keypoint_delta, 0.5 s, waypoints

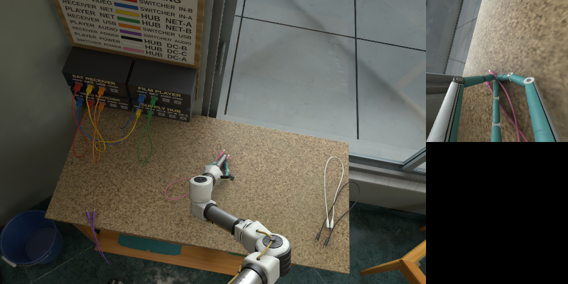R 165 1407 596, 37 67 64, -34 74 -58, 5, tips 0 -13 199, 7 1 199, -7 1 199. Base. Camera 1419, 8 89 44, 100 -8 0

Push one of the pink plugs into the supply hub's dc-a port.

R499492499500504497503497503t500499500i488499496m512499496 B500500500
